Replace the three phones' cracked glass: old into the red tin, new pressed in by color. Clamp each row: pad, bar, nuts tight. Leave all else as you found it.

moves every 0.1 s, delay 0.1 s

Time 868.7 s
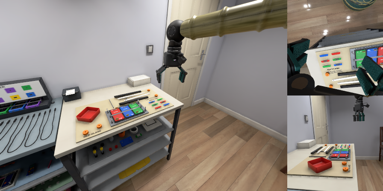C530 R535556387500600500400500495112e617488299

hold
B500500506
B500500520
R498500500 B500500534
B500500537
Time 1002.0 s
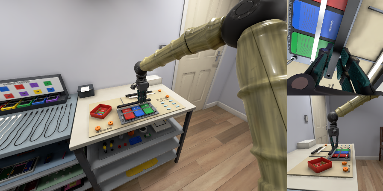C530 R497604416502600501460500592020e565496332

R500504499
R500505499
R500504500
R500502500
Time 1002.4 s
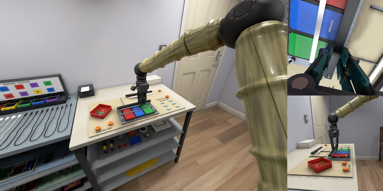C530 R497606416502600501460500592020e565496333

hold
hold
hold
R499500500e502502502
R499501500500500500510e502502502
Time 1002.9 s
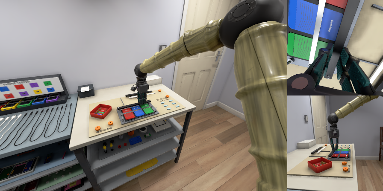C530 R497607416502600501460500592020e565496333

R500501500500500500508e501501501
Re501501500
hold
hold
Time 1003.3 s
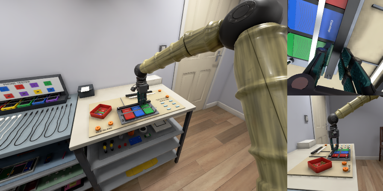C530 R497607416502600501460500592028e565497333

hold
R500494500
R503487501500498500500
R513480508500491500500
R526478516500483500512
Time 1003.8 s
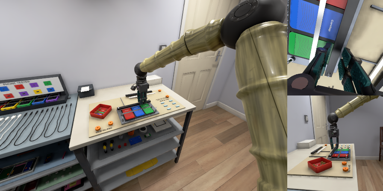C530 R497605416502600501459500591028e566496332

R539485524499476500500e537515507
R547494529499470500500e543524511
R552500531499467500500e541527511
R552501531499467501500e536527510
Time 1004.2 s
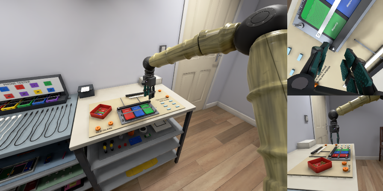C530 R513598426501600501430500572040e580502335

R551500531499468501500e532527509
R550501531500468500500e528527509
R547502529500469500500e523526508
R541504526500473500500e518524508
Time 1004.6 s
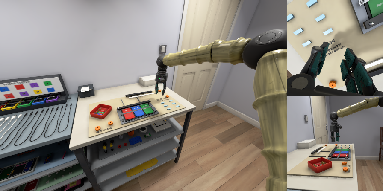C530 R536599439500600500405500530040e595514339

R531510519501480500500
R520516512501486500500
R509515506
R502510502500498499500
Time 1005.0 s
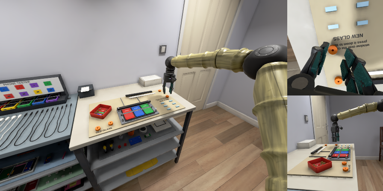C530 R550603448499600500400499499040e601523342

R499504500
hold
hold
hold
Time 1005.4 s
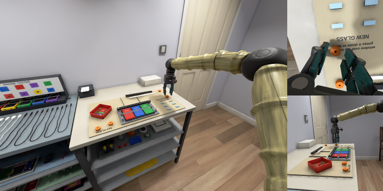C530 R551606449500600500400500497040e601524343

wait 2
R499507499
R500513499
R501514499500501500500
R501511499
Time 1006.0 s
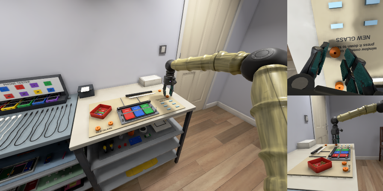C530 R551609448500600500400500497040e601525343

R500506499
hold
hold
R499499500500500500482
hold
